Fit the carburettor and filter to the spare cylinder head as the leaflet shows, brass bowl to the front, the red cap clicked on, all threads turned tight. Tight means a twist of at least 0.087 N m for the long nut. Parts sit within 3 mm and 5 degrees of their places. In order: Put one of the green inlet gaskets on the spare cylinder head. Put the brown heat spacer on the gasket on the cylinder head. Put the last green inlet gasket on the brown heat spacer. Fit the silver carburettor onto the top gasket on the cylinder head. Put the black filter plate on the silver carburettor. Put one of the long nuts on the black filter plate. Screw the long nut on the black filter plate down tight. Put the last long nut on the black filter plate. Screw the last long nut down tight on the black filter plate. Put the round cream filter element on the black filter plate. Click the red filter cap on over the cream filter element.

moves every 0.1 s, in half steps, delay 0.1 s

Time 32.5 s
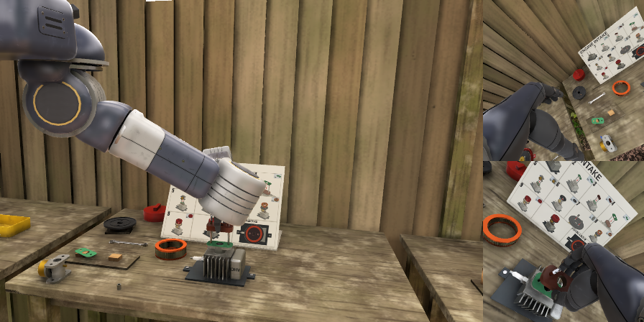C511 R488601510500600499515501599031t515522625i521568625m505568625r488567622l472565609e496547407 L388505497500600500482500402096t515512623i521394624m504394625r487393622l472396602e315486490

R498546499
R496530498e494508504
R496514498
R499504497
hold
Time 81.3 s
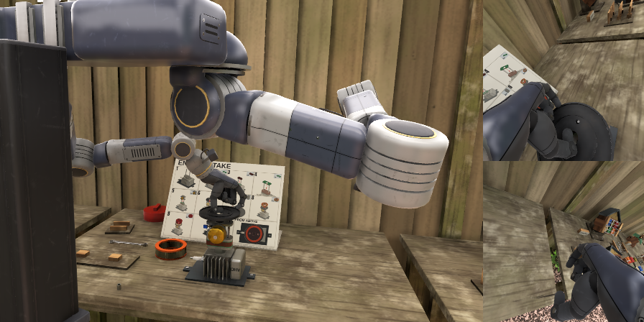C511 R575557462500600500571500570028t516517607i516577607m506543574r490540566l478539560e549522366 L494591515515597480419501442026t517481607i516425607m506455563r490458556l478458551e386553512

hold
L498504499502500501500e504494506
L498506499
L498506499
L496510498
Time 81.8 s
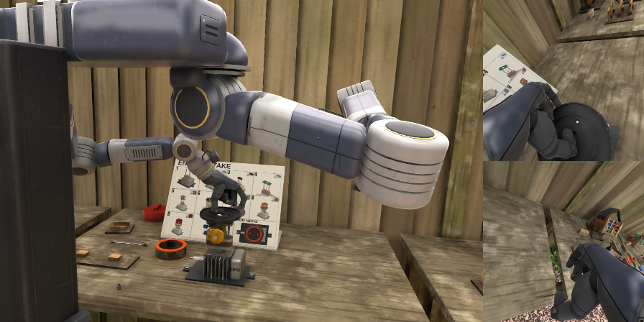C511 R575557462500600500571500570028t516517607i516577607m506543574r490540566l478539560e549523366 L495592515514597481419500442026t517481607i516425607m506455563r490458556l478458551e387552512

L496512498
L496512498t499490497r500499500
L496514498
L498514499
L498508499
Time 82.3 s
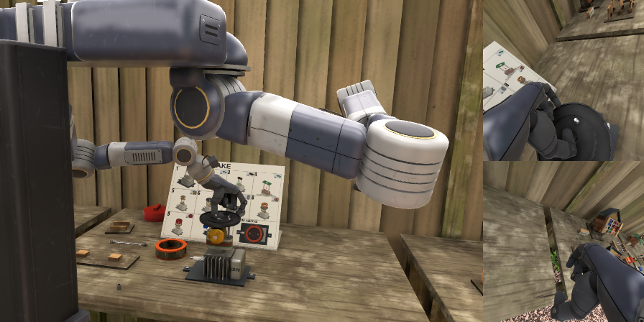C511 R575557462500600500571500570028t516517607i516577607m506543574r490540566l478539560e549523366 L495596515514597481419500442026t516481607i516425608m506455563r490457556l478458551e387554511

hold
hold
R474504506500492500500t501508500i501492501 Lt500495499i501505499
R448510515500484500500t501505500i501497500 Lt499500500i500501500
R425514523500476500500t501512497i502489496m500500498r500500498l501501498e504512512 Lt499501500i500498500
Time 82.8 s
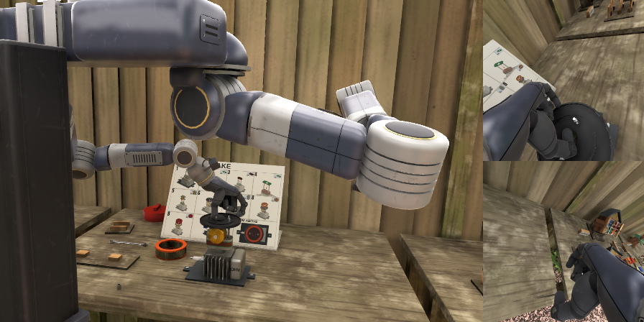C511 R571558463500600500568500573023t516520607i517573608m506543574r490540566l478539560e549524366 L495596515514597481419500442026t517481607i516425608m506455563r490457556l478458551e387554511

R410516529500470500500t500501500i500495500m501500500r500500501l501500500e507508514 Lt499503501i500497500
R403520531500466500500i500496501m500500501r500500501e509508519 Lt499504503i499496502
R403520531500466500500t501499501m500500501l500500501
R403520531500468500500t501502500 Lt498504502
R401522530500468500500t501504498i501495498r500500499 L496498498
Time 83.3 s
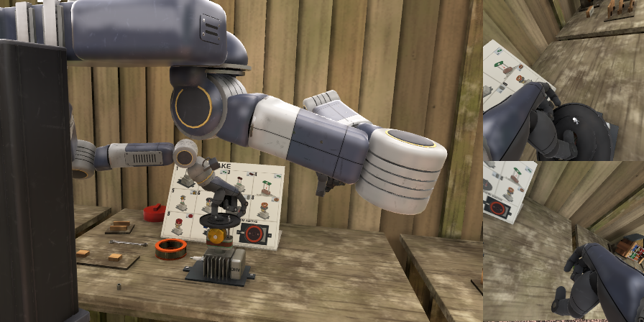C511 R550563470500600500547500588017t517524607i517567608m506543574r490540566l479539560e551526370 L495596515514597481419500442031t517484609i515420609m506455563r490457556l478458551e387554511

R401522528500466500500t501513495i503486494m500500497r500500497l500500498e517512546 L496482498
R402524526500466500500t500503499i500497499m500500499r500500499l500500499e517510553 L491462501t498503500
R401526524500468500500t500498502i499505502m500500501r500500501l500500501e515516556 L466448509502494501500t499501500
R400528521502468501500e510524558 L438444518504488502500t500499499m500501504r500502504l500500502
R402532517502468501500e507524561 L418450524504484502500m500502507l500501503
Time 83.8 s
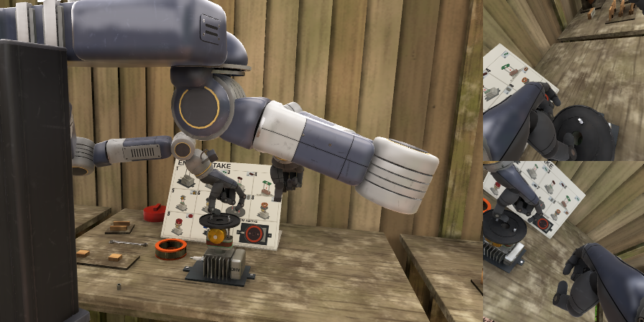C511 R520571479500600500514500599009t518529605i518564607m506543574r490540565l478539559e556532387 L490588517514597482421500439035t515487610i515420610m506455563r490457556l478458551e382551513

R402534515500468500500 L404458527503480503500m500501509r500502507l501502506
R403536514500468500500l501500500 L401460530504480506500e428488485
R404538512500468500500 L401462530504480506500m500499504r500500504l500500503e429482483
R405538510500468500500 L401464530504478506500r500500502l500500502e431484480
R406538508500470500500 L401466530502478505500m500500502r500500502l500500502e433486474
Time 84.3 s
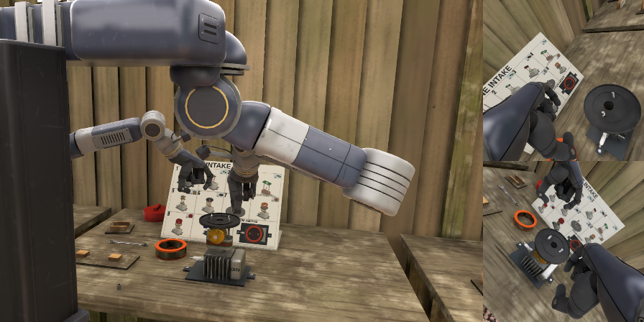C511 R493581484500600500482500598013t518527606i518566607m506543574r490540566l479539560e555540407 L464576525513599489434500425033t515486609i515420610m506456573r490459564l478460557e362548508

R406540506500470500500 L401466530502480505500e434484470
R408544503502470501500 L401468530504480506500r500500502e439482466
R409546501502470501500 L401470530504480506500e442482463
R409546499500470500500 L401472530502478505500e445484460
R410548497499470502500 L400474532501478507500e450484459
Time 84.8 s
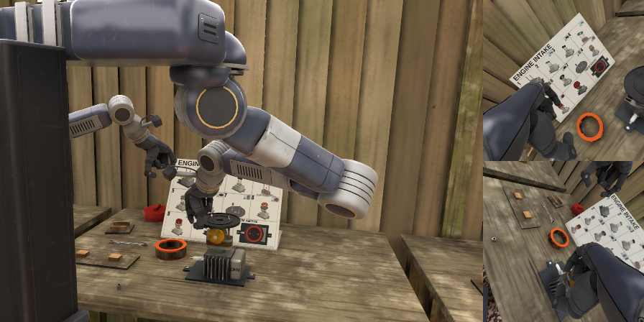C511 R470592486501600500457500590013t518527606i518567607m506543574r490540566l479539560e549547423 L439568534511599494449501414033t515486609i515420610m506457574r490459566l478460559e347545499

R413550496501470503500 L400476532503478508500e455484457
R414550494502472501500 L401478530501478507500e457482458
R412550491500472500500 L401478530501478507500
R412548493502472501500 L400480532502478505500
R414550494502472501500 L398484531502478505500e470488457
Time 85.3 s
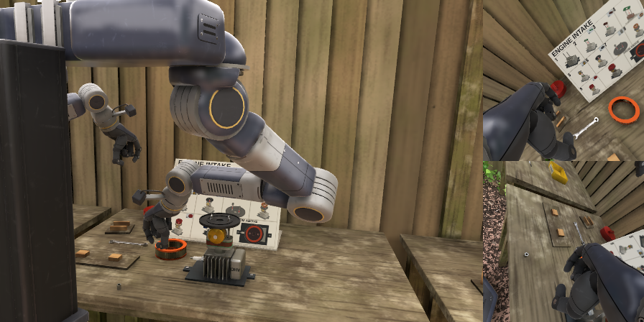C511 R442608485501600500431501572013t518527606i518567607m506543574r490540566l479539560e533556442 L408561545505600498470500404033t515486609i515420610m506457574r490459566l478460559e332540484

R414550494500470500500 L401484530501480507500e473482465
R420548495501472503500 L405484530501480507500e478484469
R448550495501482503500 L423488524501482507500
R477546497 L448490515500488504500
R494526498502498501500 L476494505501494503500
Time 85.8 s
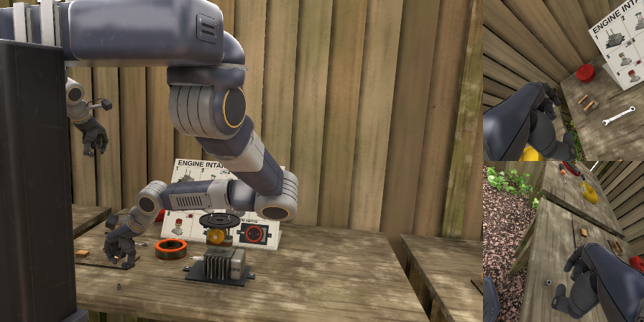C511 R422623484501600500416501555013t518527606i518567607m506543574r490540566l479539560e519560451 L382558553500600499488500401033t515486609i515420610m506457574r490459566l478460559e327537477

L494496500
R503500499
hold
hold
R501498498
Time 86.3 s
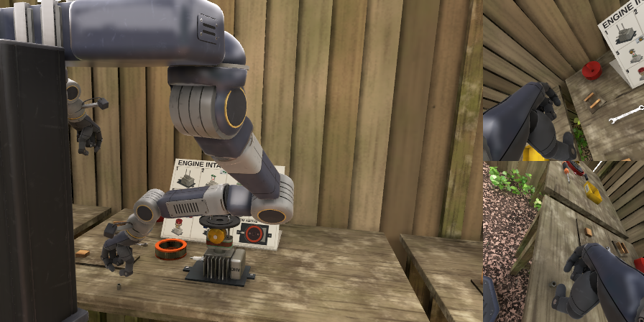C511 R422625484500600501416500554013t518527606i518567607m506543574r490540566l479539560e519560450 L380557554500600500490500401033t515486609i515420610m506457574r490459566l478460559e327537476

R503498497 L504498495
L507498494
hold
hold
hold
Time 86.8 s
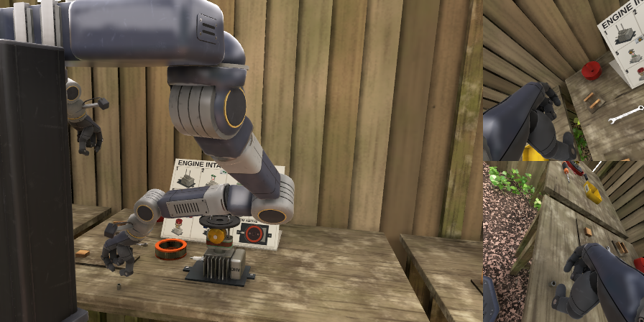C511 R422625484500600501416500555013t518527606i518567607m506543574r490540566l479539560e519560450 L381558554500600500490500401033t515486609i515420610m506457574r490459566l478460559e327537476

R503518499499500502500
R504538500497502501500
R505540498
R503534497e493506497
R503528499e494504500
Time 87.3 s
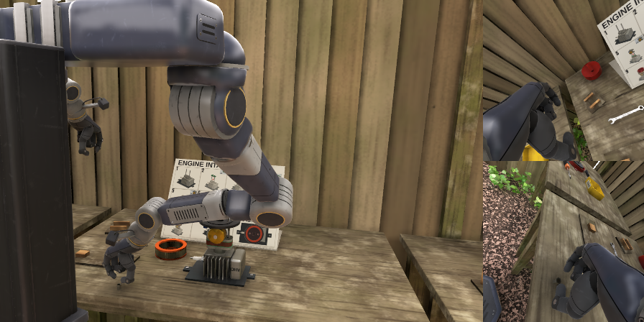C511 R423631484500600499417500555013t518527606i518567607m506543574r490540566l479539560e518562449 L381558554500600500490500401033t515486609i515420610m506457574r490459566l478460559e327537476

R502522496e494506498
R500512496e496504498
Re498500499
hold
hold
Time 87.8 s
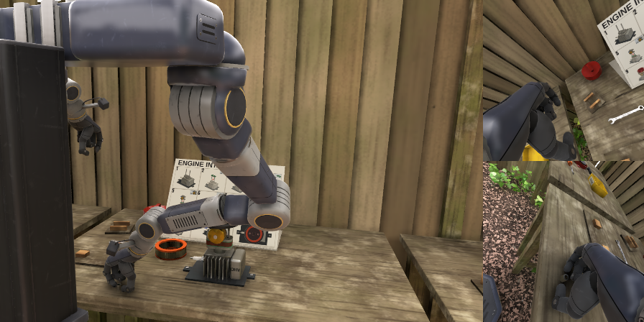C511 R423636484500600499417500555013t518527606i518567607m506543574r490540566l479539560e517563448 L381558554500600500490500401033t515486609i515420610m506457574r490459566l478460559e327537476

Rt500504500i500496501
Rt500505500
Ri500495500
Ri501494500
Ri501494500
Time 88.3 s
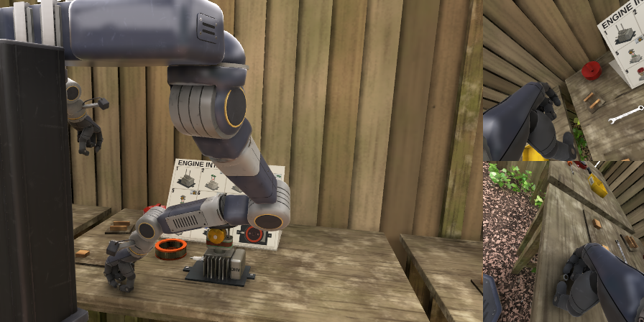C511 R423636484500600499417500555006t518532607i518562608m506543574r490540566l479539560e517563448 L381558554500600500490500401033t515486609i515420610m506457574r490459566l478460559e327537476

Rt500501500i501495500
Rt500503500i501494500
Rt500503500i501495500
Rt500500499i500499499
Rt500502498i500498497m500500499r500500499l500500499
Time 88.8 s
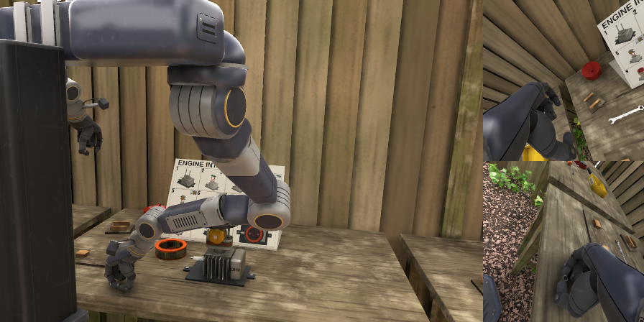C511 R423636484500600499417500555001t517533607i519555609m506543574r490540566l479539560e517563448 L381558554500600500490500401033t515486609i515420610m506457574r490459566l478460559e327537476

Rt501505497i501496496m500500497r500500497l500500497
Rt501506497i501495497
R501498498m500500497r500500497l501500497
R501492498t500505498i500493497m500500497r500500497l501501497
R501484498m500500497
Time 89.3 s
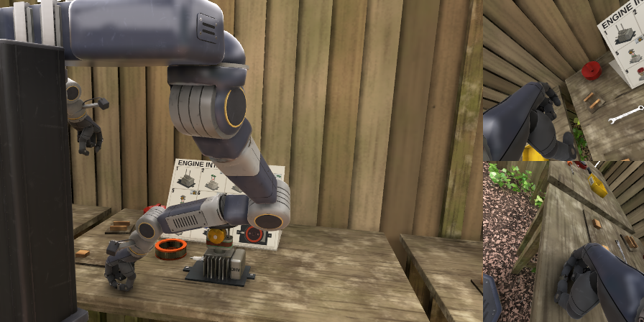C511 R423636484500600499417500555000t518535606i519555608m506544570r490540562l479539556e517563448 L381558554500600500490500401033t515486609i515420610m506457574r490459566l478460559e327537476

R501480498i501493497m500500497r500500497l500500498
R501476498m500500497r500501497l500500498
R502464496
R502452496m500500497r500501498l500501498
R501450498
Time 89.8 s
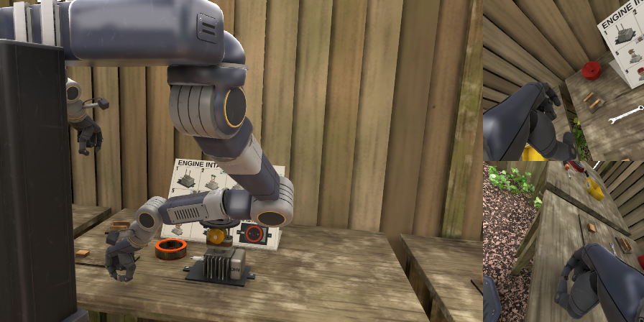C511 R423627484500600499417500555000t517535606i519555608m507544566r490541558l479540553e520560450 L381558554500600500490500401033t515486609i515420610m506457574r490459566l478460559e327537476

R501458498e507484514
R501476498m500501498r500501499l500501499e504488510
Re500496504
hold
Rr499501499
hold
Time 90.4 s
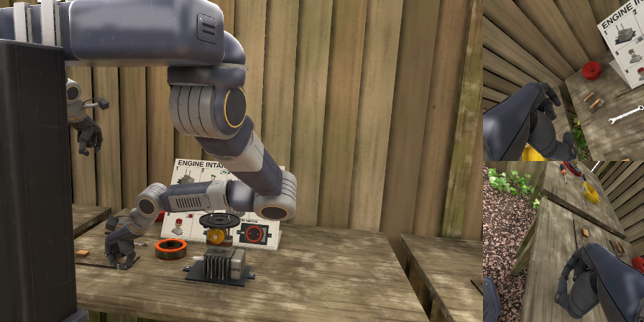C511 R423621484500600499417500555000t517535606i519555608m507545563r490542556l478542551e521558451 L381558554500600500490500401033t515486609i515420610m506457574r490459566l478460559e327537476

hold
hold
hold
R502500496
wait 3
R516482503502488501500
R533462509502474501500
R549446516500462500500
R559436518498454499500e548406531
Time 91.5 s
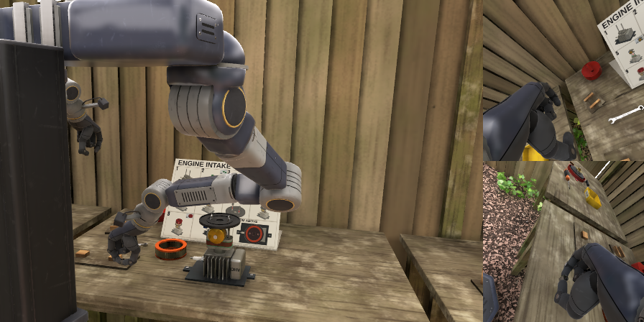C511 R428616486500600500410500543000t517535606i519555608m507545563r490542556l478542551e528546457 L381558554500600500490500401033t515486609i515420610m506457574r490459566l478460559e327537476

R565430521498450499500e544428508
R564428518500448500500
R566430519500446500500
R571436521500442500500
R577444524499438502500
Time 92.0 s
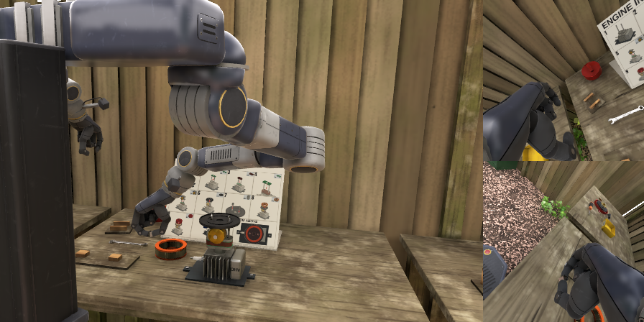C511 R446597492501600501400501496000t517535606i519555608m507545563r490542556l478542551e537532456 L381558554500600500490500401033t515486609i515420610m506457574r490459566l478460559e327537476

R581450525497434501500
R582460526498432499500e485472526
R584472527498430499500e478468532
R584484527498430499500e473468532
R584494527500432500500e468468534
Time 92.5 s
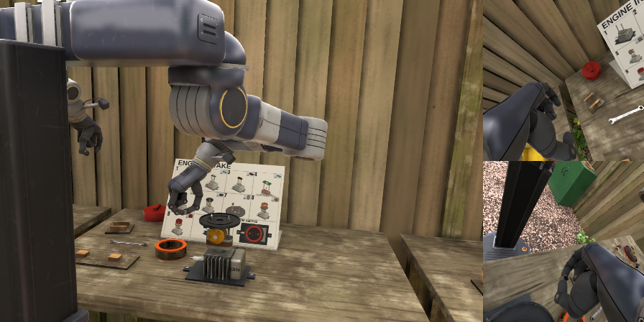C511 R466587499499600500418499442000t517535606i519555608m507545563r490542556l478542551e536527460 L381558554500600500490500401033t515486609i515420610m506457574r490459566l478460559e327537476

R586502527501432498500e465474533
R583508524499434497500e460482533
R567510517499448497500e468488525
R549506512499462497500
R528504505499478497500
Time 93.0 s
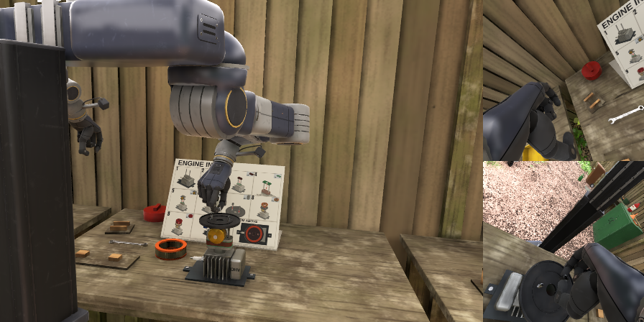C511 R489588507499600500468499405000t517535606i519555608m507545563r490542556l478542551e527520469 L381558554500600500490500401033t515486609i515420610m506457574r490459566l478460559e327537476

hold
R502500496501500498500
hold
hold
Re499512497
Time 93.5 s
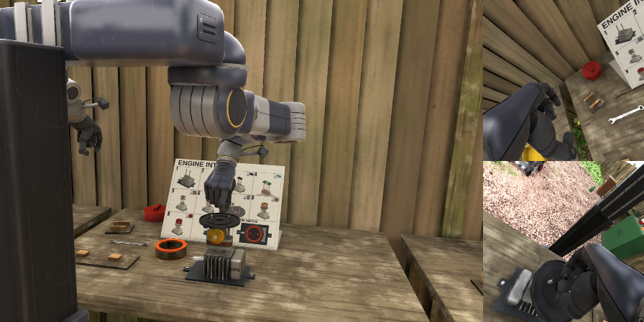C511 R491588508500600499474499403000t517535606i519555608m507545563r490542556l478542551e526520469 L381558554500600500490500401033t515486609i515420610m506457574r490459566l478460559e327537476

Re497524497
Re498526495
hold
hold
hold
